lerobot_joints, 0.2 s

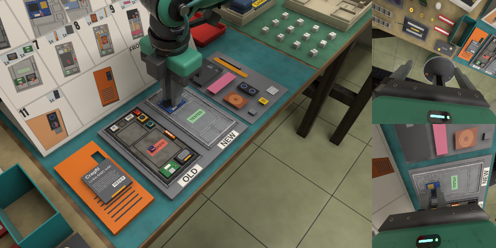R joints 90 51 -97 111 -92 84 -16, 542 -237 36, 0 0 -100, -97 23 0, 14. L joints 103 45 -81 113 -74 103 -109, 499 183 234, 0 0 -100, 0 -100 0, 110. Torso joints 531. Camera 306 128 467, 31 -56 -77, -87 -49 1
{"right_j1.pos": 90.3, "right_j2.pos": 50.5, "right_j3.pos": -97.0, "right_j4.pos": 110.7, "right_j5.pos": -92.2, "right_j6.pos": 83.7, "right_j7.pos": -16.2, "right_grip.pos": 13, "left_j1.pos": 102.6, "left_j2.pos": 44.7, "left_j3.pos": -80.7, "left_j4.pos": 113.4, "left_j5.pos": -74.4, "left_j6.pos": 102.8, "left_j7.pos": -108.8, "left_grip.pos": 100, "t1.pos": 530.8}

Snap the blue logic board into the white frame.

{"right_j1.pos": 90.1, "right_j2.pos": 50.5, "right_j3.pos": -97.0, "right_j4.pos": 110.5, "right_j5.pos": -92.3, "right_j6.pos": 83.6, "right_j7.pos": -16.3, "right_grip.pos": 13, "left_j1.pos": 102.6, "left_j2.pos": 44.7, "left_j3.pos": -80.7, "left_j4.pos": 113.4, "left_j5.pos": -74.4, "left_j6.pos": 102.8, "left_j7.pos": -108.8, "left_grip.pos": 100, "t1.pos": 530.8}
